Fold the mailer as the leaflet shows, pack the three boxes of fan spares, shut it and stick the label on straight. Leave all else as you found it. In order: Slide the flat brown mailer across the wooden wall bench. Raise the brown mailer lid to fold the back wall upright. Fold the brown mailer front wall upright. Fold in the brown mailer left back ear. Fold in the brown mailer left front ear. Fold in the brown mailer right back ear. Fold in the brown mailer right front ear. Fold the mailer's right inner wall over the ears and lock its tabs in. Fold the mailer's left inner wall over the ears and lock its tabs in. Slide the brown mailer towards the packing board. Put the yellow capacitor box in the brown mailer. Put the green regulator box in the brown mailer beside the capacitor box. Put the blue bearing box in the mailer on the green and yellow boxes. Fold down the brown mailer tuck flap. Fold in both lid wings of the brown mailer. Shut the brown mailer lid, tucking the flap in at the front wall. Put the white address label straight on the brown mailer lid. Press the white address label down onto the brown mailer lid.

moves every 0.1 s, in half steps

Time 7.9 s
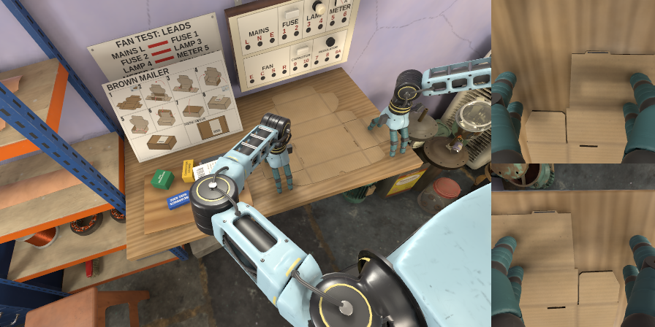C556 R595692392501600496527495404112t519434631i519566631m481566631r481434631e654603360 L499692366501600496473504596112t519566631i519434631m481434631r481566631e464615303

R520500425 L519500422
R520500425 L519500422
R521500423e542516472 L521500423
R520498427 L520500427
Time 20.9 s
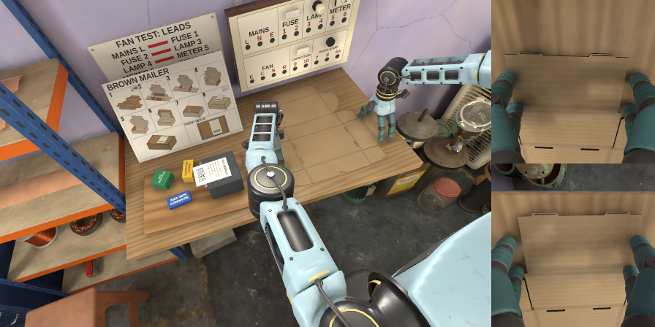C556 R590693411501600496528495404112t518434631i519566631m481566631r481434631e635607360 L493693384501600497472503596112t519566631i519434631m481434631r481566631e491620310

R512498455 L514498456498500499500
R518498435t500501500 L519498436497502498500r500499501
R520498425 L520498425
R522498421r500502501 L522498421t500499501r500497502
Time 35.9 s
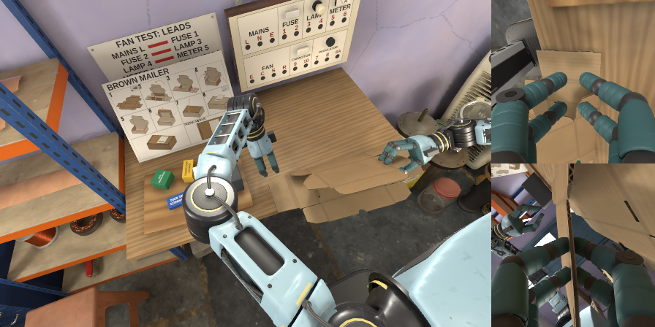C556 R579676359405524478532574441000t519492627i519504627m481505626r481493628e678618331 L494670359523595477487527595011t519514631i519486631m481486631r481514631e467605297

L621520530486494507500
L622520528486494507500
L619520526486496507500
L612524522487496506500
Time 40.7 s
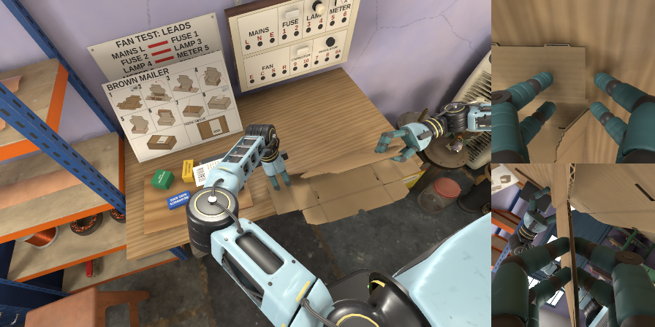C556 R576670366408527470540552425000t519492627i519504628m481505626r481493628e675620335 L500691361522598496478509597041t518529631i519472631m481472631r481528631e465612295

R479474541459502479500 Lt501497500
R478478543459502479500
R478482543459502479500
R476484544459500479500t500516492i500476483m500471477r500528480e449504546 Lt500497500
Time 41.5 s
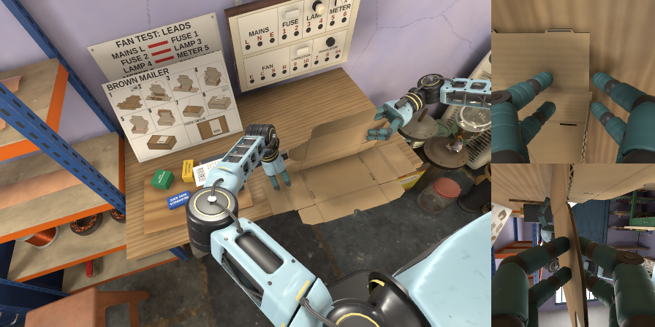C556 R569665381415528456546501411001t519490628i519507629m481508627r481491628e660622348 L500691361522598496478509597039t519527631i519472631m481472631r481528631e465612295

R483498530475500487500t500483502i500520501m500517503r500482502
R491498513488500492500i500521502m500520504r500479503
R496498502i500517502m500516503r500485502
Rt500495501i500508501m500508502r500493501 Lt500499501
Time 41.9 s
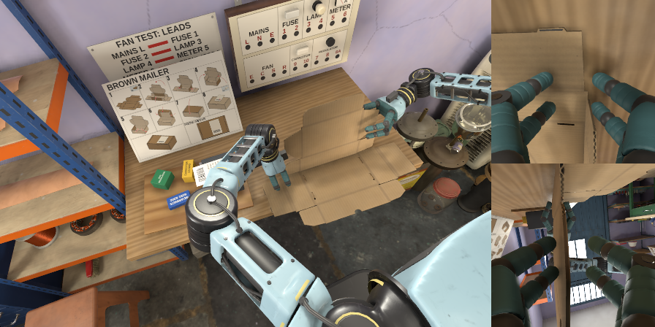C556 R567664385417529453546488412035t519474630i519525630m481524630r481474630e654623352 L500691361522598496478509597039t519527631i519472631m481472631r481528631e465612294

Ri500503501m500503501
Rm500502501
Lt500499500
hold
Lt501500500
R500498500500502500500 Lt501500500
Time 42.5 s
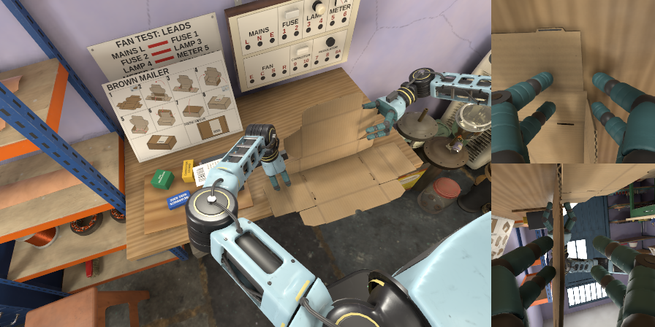C556 R567665385417529453546488412039t519472631i519528631m481528631r481472631e654623352 L500691361522598496478509597039t519527631i519472631m481472631r481528631e465612294

R508500510497516498500
R519500522492528497500 Lt500501500
R543500530490532496500
R567500533493526496500t500505500i500494500m500494500r500505500
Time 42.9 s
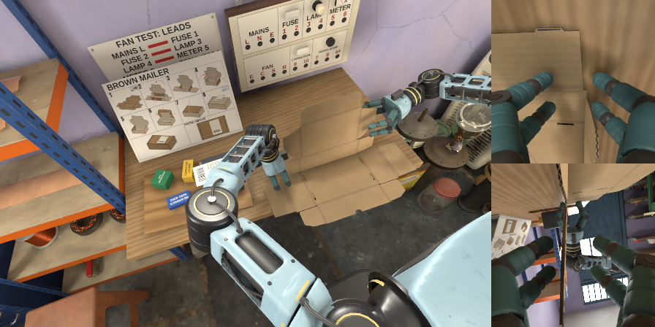C556 R571665390411529465532484407039t519473631i519528631m481528631r481472631e658622349 L500691361522597496478509597040t519528631i519472631m481472631r481528631e465612294

R585500531496516495500t500511500i500488500m500488500r500511500
R587500520495510492500t500511500i500488500m500488500r500511500
R563502498488512485500i500493500m500496500
R531502477482516476500t500508497i500487495m500487495r500512496 L498500492498498499500
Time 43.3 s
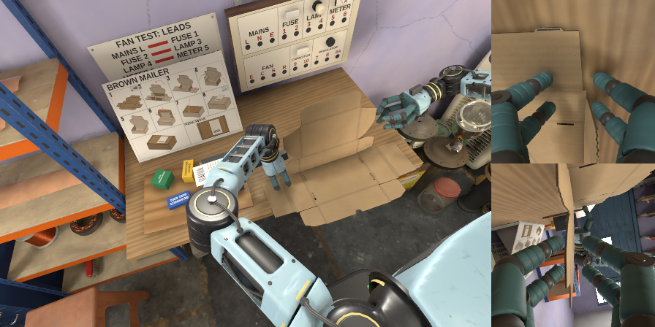C556 R585665392410533471523477405017t519484631i519517631m481518631r481483631e665620345 L500691361522597495478509597040t519528631i519472631m481472631r481528631e465612294

R506504461477518469500t500503500i500497500m500497500r500503500 L487482468503492499500
R497504456477520466500t500508497i500486494m500485494r500513495 L480462438508486503500
R497502453475520465500t500518492i500473485m500473485r500526486 L497450408516488508500
R497502453477520466500t500503500i500495499m500495499r500505499 L528454390523494512500
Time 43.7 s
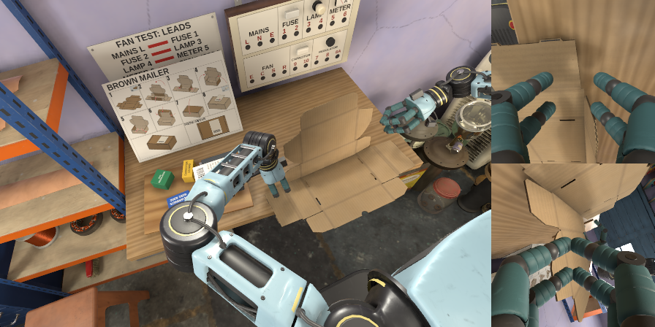C556 R585666385415547476505461408000t519493628i519503626m481505627r481494627e672615340 L498685350519598503472502596040t519528631i519472631m481472631r481528631e457607285

R494504454476520468500t500494503i500510504m500509504r500492504 L562470385527498513500
R489506457476522468500t500493503i500511505 L585484393527500513500e479476455
R482508462474524469500m500507503 L602498404526500512500e495488490
R476510468476526470500t500498501i500504502 L610508414526500512500e514500526
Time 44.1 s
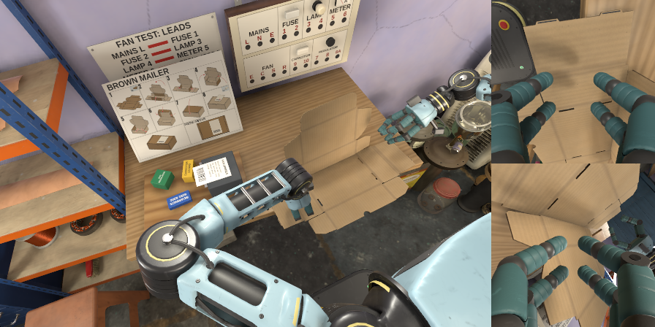C556 R583668378422559479484449416011t519486631i519513631m481513631r481487631e675612336 L513683333510597520472483594040t519528631i519472631m481472631r481528631e452602276

R467512470476528470500e495490508 L617514432526500512500
R461512472477528473500 L625518449530500512500
R454512475477530473500 L632520473534500510500
R449516479478532474500 L629520488535500508500
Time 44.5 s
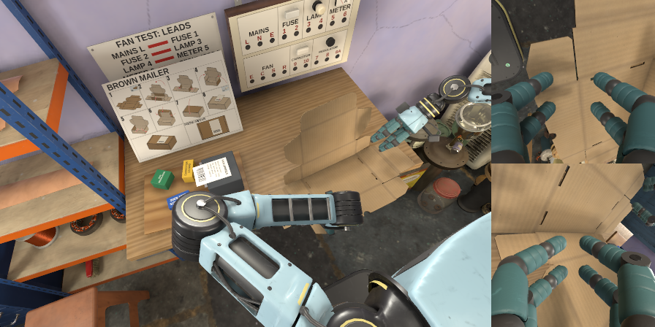C556 R576671374430569483461442428012t519486631i519514631m481514631r481486631e674611338 L534686325502593538474464590040t519528631i519472631m481472631r481528631e460606290

R446516480478534474500 L593512495526500505500
R443516478480534475500
R440514478479534477500 L514502497506500499500
R440516478479534477500
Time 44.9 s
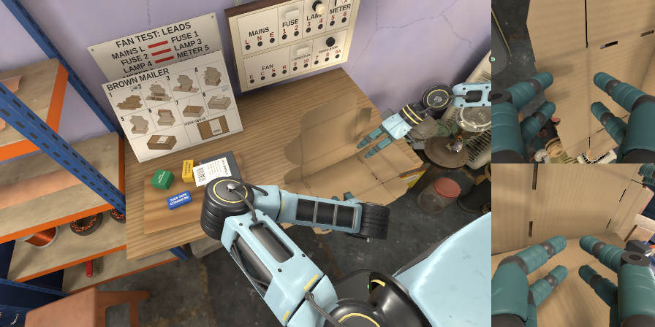C556 R568674372436576487442442444012t519486631i519514631m481514631r481486631e668610345 L543687325501589546475456586040t519528631i519472631m481472631r481528631e470613300

R442516479478534474500
R444518481478534474500
R444524483480532475500
R445534489484528480500e426492541
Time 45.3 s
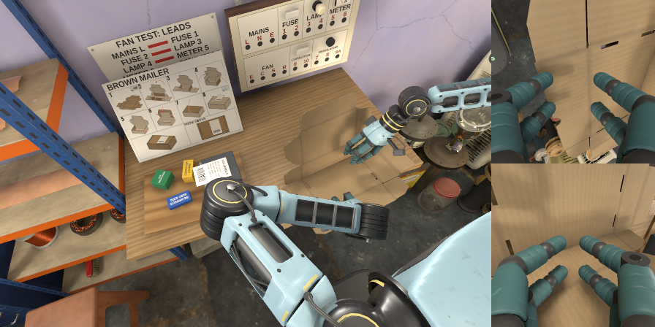C556 R557678368447584488422447467012t519486631i519514631m481514631r481486631e657609352 L543688325501589546475456586040t519528631i519472631m481472631r481528631e470613300

R454554497489520488500
R465568503494510494500
R481568504
R493554503
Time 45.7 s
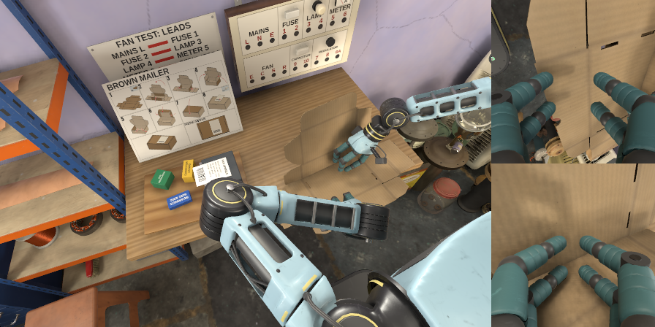C556 R551689369450586488418449474012t519486631i519514631m481514631r481486631e647611357 L543688325501589546475456586040t519528631i519472631m481472631r481528631e470613300

R500534500
hold
hold
Rt500495502
Rr500497502
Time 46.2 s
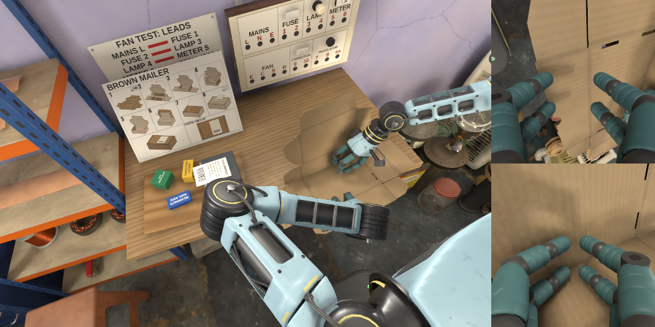C556 R551691369450586488418449474008t519490629i519514631m481514631r481488630e646613357 L543688325501589546475456586040t519528631i519472631m481472631r481528631e470613300

Rt500493503r500496502 L502498497500498500500
L522498483500486500500
Rt500492503r500495502 L541504469500476500500
Rt500491503r500495502 L538530474500478500500e554544530
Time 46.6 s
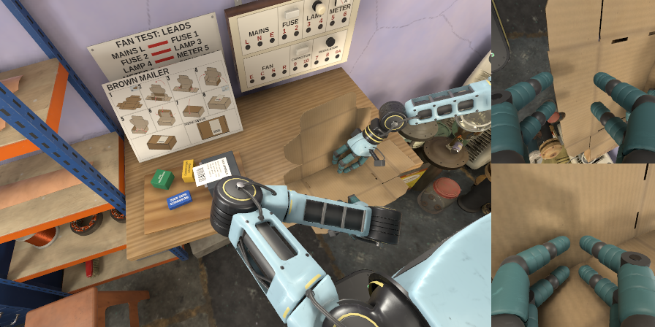C556 R551691369450586488418449474009t519489630i519514631m481514631r481488630e646613357 L546688323498589546469456584040t519528631i519472631m481472631r481528631e474616302

Rr500494502 L520554491e535538515
Rt499490503 L499550513
Rr500494503 L486528526
Rt499489504r500494503 L481508533
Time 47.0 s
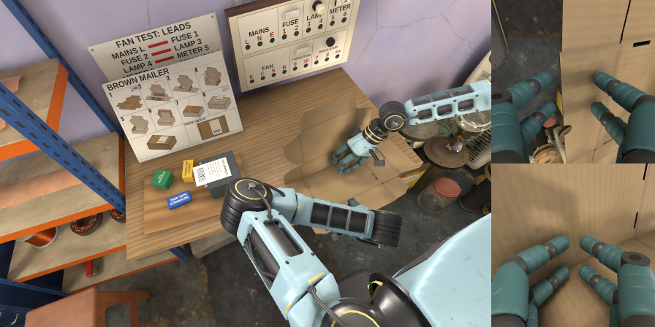C556 R551691369450586488418449474010t519488630i519514631m481514631r481487631e645612357 L547695325496589546464456582040t519528631i519472631m481472631r481528631e479621304

Rr500493503 L482496536
Rt500489504 L485472531
Rt500488504 L489444524
Rr500493502 L488426526e483448496
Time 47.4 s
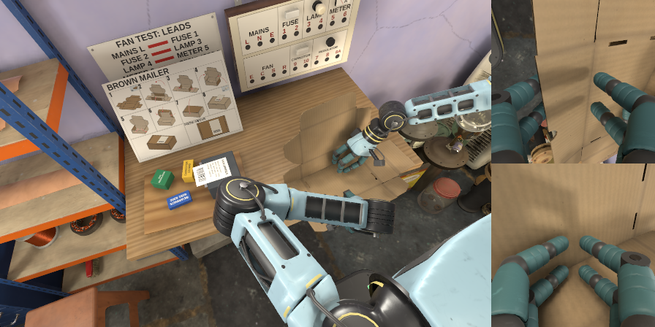C556 R551691369450586488418449474010t518488631i519514631m481514631r481487631e645612357 L545690329496589545465456583042t519528631i519470631m481467632r481528631e476617303

L486424534m500505499
Rt500487503 L481432548m500507499
L478446560i500504500m500508499
Rt500486503 L475466569i500505499m500508499
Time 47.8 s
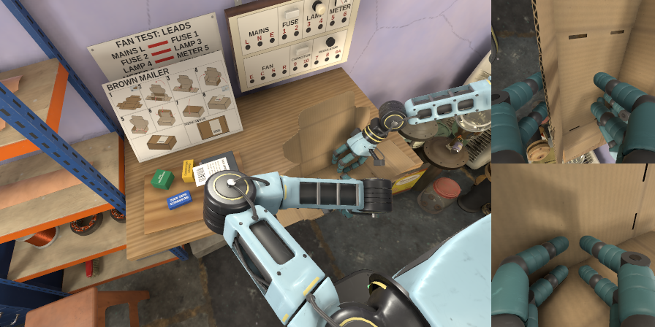C556 R551691369450586488418449474010t518488630i519514631m481514631r481486631e645612357 L542680336496589545465456583044t519528631i519468632m481468632r481528631e472609302

Rt500486504r500493501 L473486575m500509499
Rt500486504 L475504569i500508499
Rt500486504 L477516561m500508499
Rt500486504 L485520542i500509499
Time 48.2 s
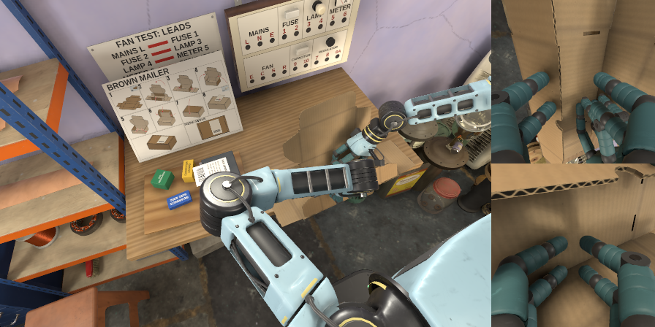C556 R550691369450586488418449474011t518487631i519514631m481514631r481486631e645612357 L538680347496589545465457583044t519528631i519468632m481473631r481528631e471608301

L491522525i500510498m500505499
Rt500485504 L495520516i500511498m500499500
Rr500495502 L494522513i500511498m500496500
L495524516i500511499e505508503
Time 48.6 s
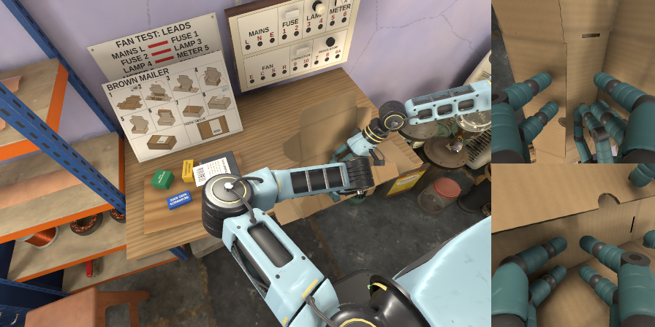C556 R550691369450586489418448474012t518486631i519514631m481514631r481484631e645612357 L537682350496590544464457583041t519528631i519471630m481476631r481528631e471610301

Rt501486504 L495526516m500496501e505508503
Rr500497501 L493524515
Rt502486503
Rr500498501 Li500506503
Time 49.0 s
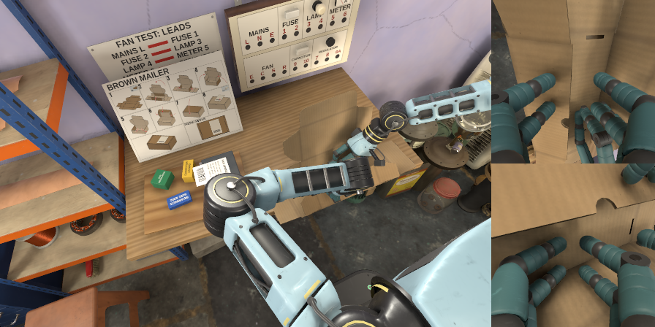C556 R551690369450586489418448474012t518486631i519514631m481514631r481484632e645613357 L537684350495590543464458583037t519528631i519475628m481472631r481528631e472610301

L493518515
Rt502486503r500498501 Li500504504
Rt502486503r500499501 Li500502504
Li500501504
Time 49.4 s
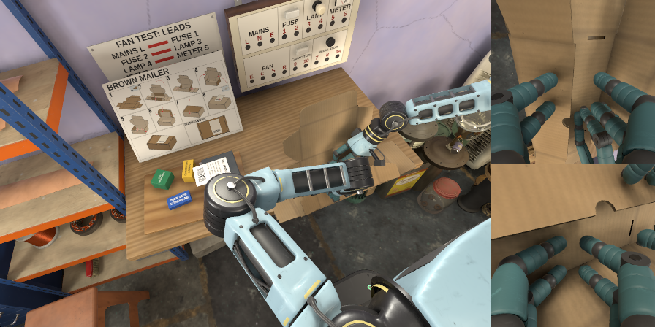C556 R551690369450586489418449474012t519486631i519514631m481514631r481484632e645613357 L537684350495590543464458583035t519528631i519477629m481472632r481528631e472610301

Rt502486503r500499500 Li500500504
Rr500499500 Li500499504
L496512510i500498504
L508490484i500497504
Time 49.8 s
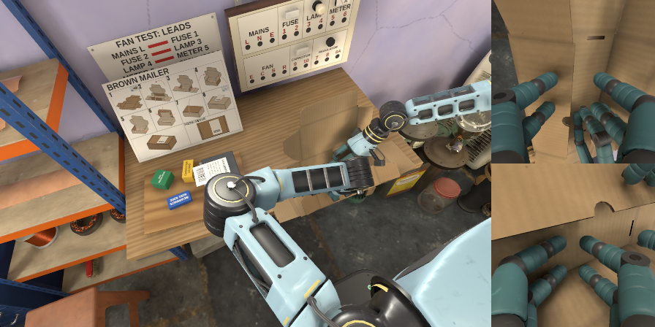C556 R551691369450586489418449474012t519486631i519514631m481514631r481485632e645613357 L537683350495590543464458583035t519528631i519477631m481472632r481528631e472610301

Rr500499500 L521466452506500499500t500494500i500505502m500507500r500493500
Rr500499500 L531458422503498495500t500488500i500507500m500513500r500487500
Rr500499500 L528460411502494489500t500488500i500509498m500513500e493488493
L512466425496486481500t500498499i500511496m500505498r500496498
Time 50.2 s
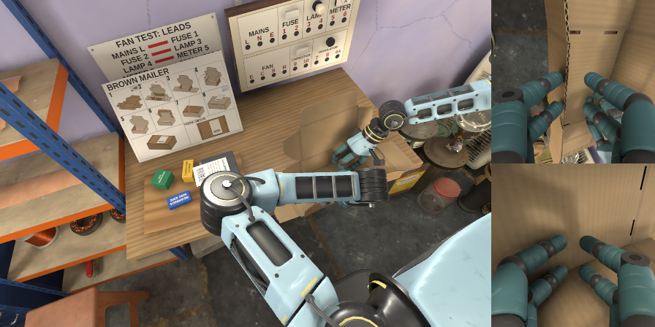C556 R551691369450586488418449474012t520486630i519514631m481514631r481486631e645613357 L541678340497589545462457582021t519519631i519482632m481481632r481519631e471608301

Rt500485504 L493470448492478471500t500494498i500515495m500511496r500490496
L480470464488474464500t500493498i500513495m500511496r500489496
Rt499485505 L476470468486472463500t500497501i500498501m500502501r500497501
L474470469486472463500t500498500i500501500m500503500r500497500
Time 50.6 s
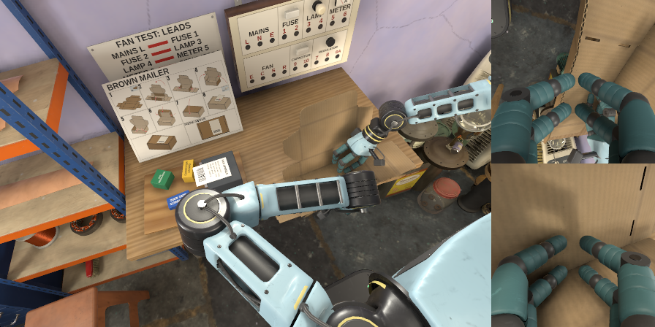C556 R551691369450586488418449474012t519486631i519514631m481514631r481485631e645612357 L539672331510592539441474576005t519513630i519492629m481490629r481511629e462608292

Rr500500501 L475472472489472465500t500487495i500515492m500519491r500482492
Rr500501500 L483482482492480476500t500500501i500495502m500497502r500503502
Rr500501500
L498498499498498496500m500492503
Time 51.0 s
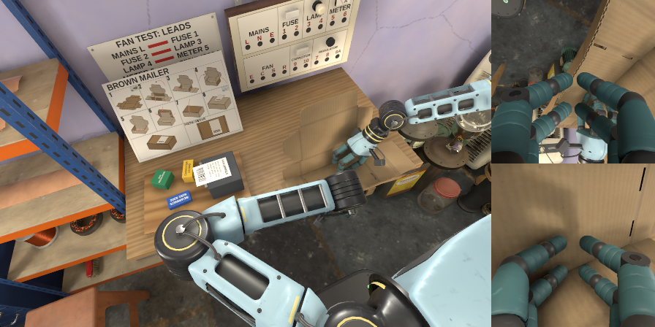C556 R551690369450586488418449474012t519486631i519514631m481514631r481486631e646612357 L536669328518591537430485570006t519512631i519490630m481489631r481511630e455609283

Rt499485503 L500500500
Lt500501500r500502500
L498500499499498497500m500499500
L488502504493490488500i500499500
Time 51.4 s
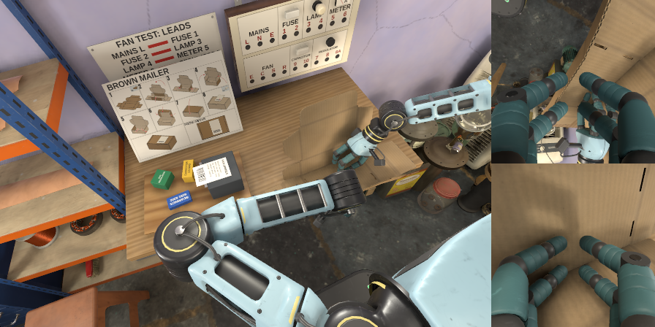C556 R551691369450586488418449474012t518486631i519514631m481514631r481486631e645612357 L536668328519591536430487570011t519514631i519487631m481486631r481514631e455609282

Rt500484504 L476506508487480480500
L465506511481472474500
L461506513479470470500
L461506513479470470500
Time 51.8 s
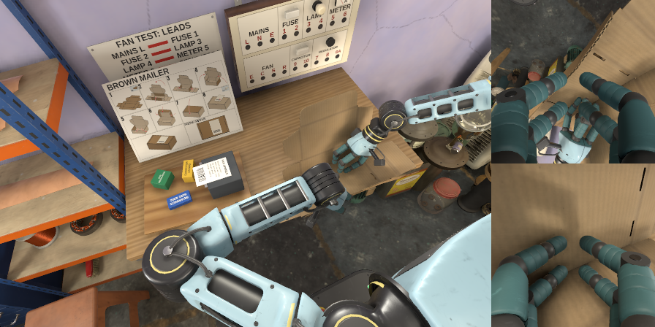C556 R551691369450586488418449474012t519486631i519514631m481514631r481486631e645612357 L531669330528591530419506558012t519514631i519486631m481486631r481514631e451611275

L463508514479470470500
L464508512479470470500
L464508512479468470500
L462508511479468470500
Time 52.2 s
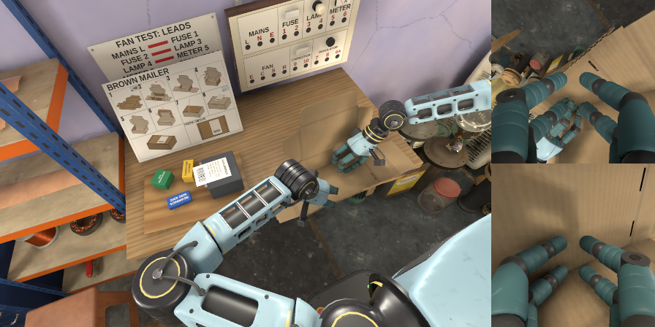C556 R551691369450586488418449474012t519486631i519514631m481514631r481486631e645612357 L525671332540589524413528540012t519514631i519486631m481486631r481514631e449613267

L461506513480468468500
L463506514480470468500
Rt499483504 L464508512479470470500
L464508512479470470500
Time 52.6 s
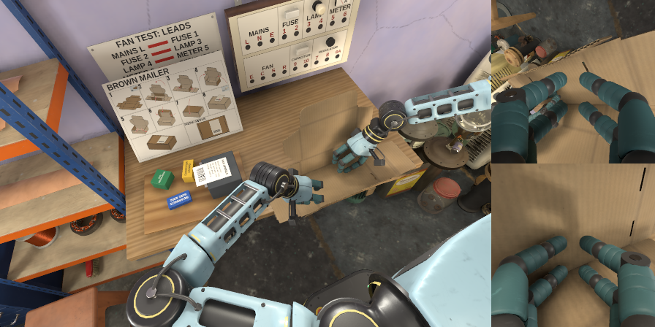C556 R551691369450586488418449474012t519486631i519514631m481514631r481486631e645612357 L519672334552583522415548519012t519514631i519486631m481486631r481514631e447615261

L462508511479468470500
L464508512479468470500
L464508512479470470500
L464508512480470468500
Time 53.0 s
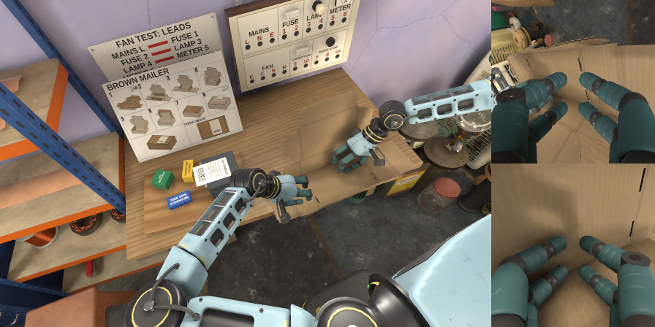C556 R551691369450586488418449474012t518486631i519514631m481514631r481486631e645612357 L512673336562575522424564496012t519514631i519486631m481486631r481514631e447617257

L464510512481470471500
L457520522483474475500
L451534533487480480500e505514515
L442554550491488487500
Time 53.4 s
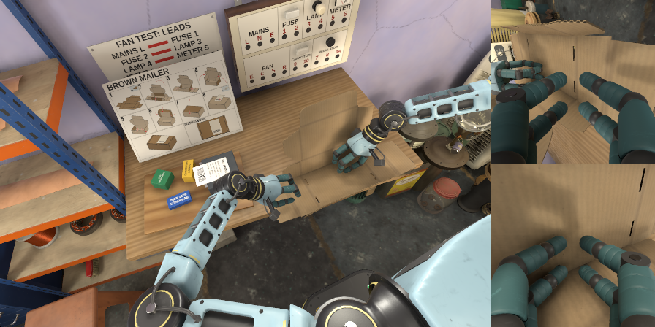C556 R551691369450586488418449475012t518486631i519514631m481514631r481486631e645612357 L505677341570567525436574479012t519514631i519486631m481486631r481514631e447619256

L435568568
L440564590502496501500
Rt500483504 L449550605505498503500
L460530619508498505500
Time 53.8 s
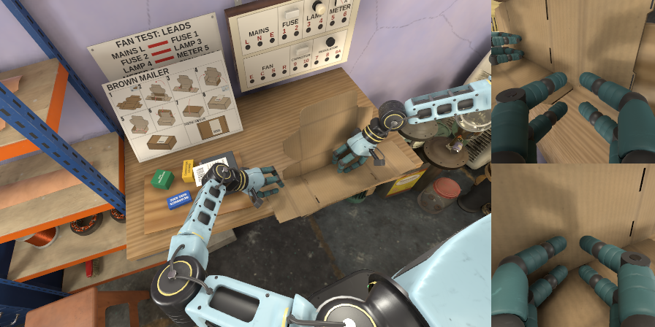C556 R551691369450586488418449475012t518486631i519514631m481514631r481486631e645612357 L494687357570566526437575478012t519514631i519486631m481486631r481514631e451625268

L468518620510500506500
L479508589508498505500
L484504551
hold
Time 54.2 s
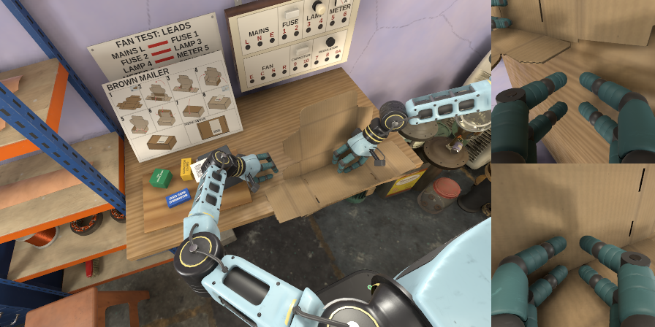C556 R551690369450586488418449474012t518486631i519514631m481514631r481486631e645612357 L492688370567567532435574480012t519514631i519486631m481486631r481514631e458628280

hold
Rt501484503
L500502504
L523504501
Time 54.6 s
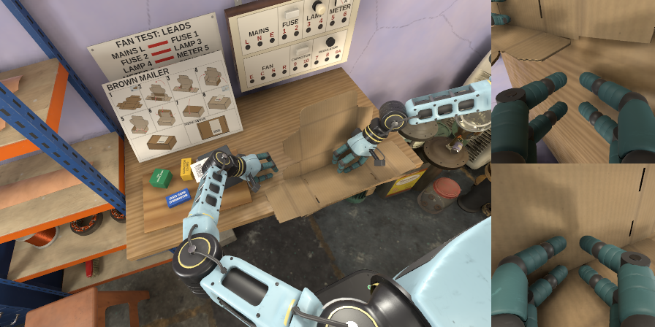C556 R551691369450586488418449474012t519486631i519514631m481514631r481486631e645613357 L492688370566567534435574480012t519514631i519486631m481486631r481514631e457628280

L551506495
L564506470
L560502443
L554496430
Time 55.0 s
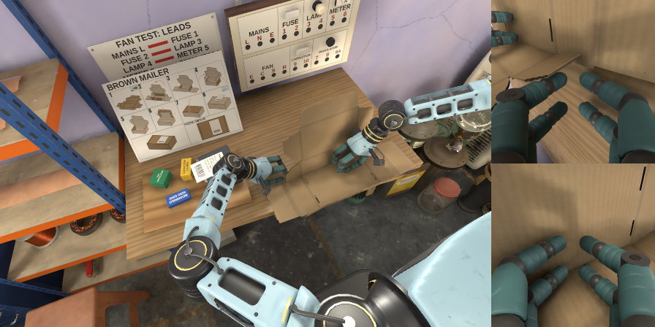C556 R551691369450586488418449475012t519486630i519514631m481514631r481486631e645612357 L501689365568567530435574481011t519514631i519486631m481486631r481514631e456628277

Rt500484505 L560498436
Rt500484505 L568498453
L574498466
Rt499484504 L574500481
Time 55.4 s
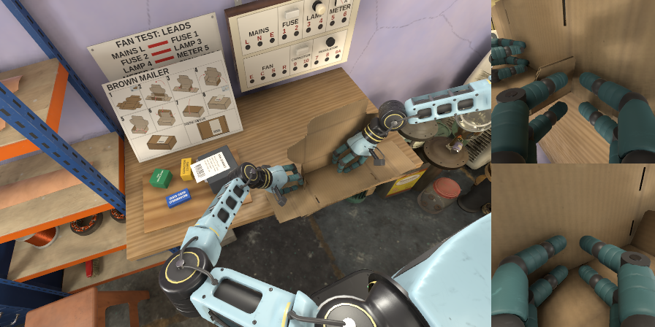C556 R551690369450586488418449474012t519486631i519514631m481514631r481486631e645612357 L513689357568567530435574481011t519514631i519487631m481486631r481514631e453626272

Rt499484504 L571500493
L565500506
L560498517
L553500529m500495502
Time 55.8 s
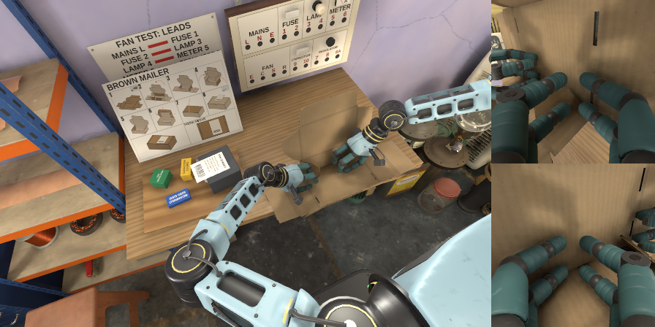C556 R551690369450586488418449474012t519486631i519514631m481514631r481486631e645612357 L523689357568567529436574481011t519514631i519486631m481489630r481514631e455627276

L546500532m500495502
L530500524m500495502
Lm500498501
hold
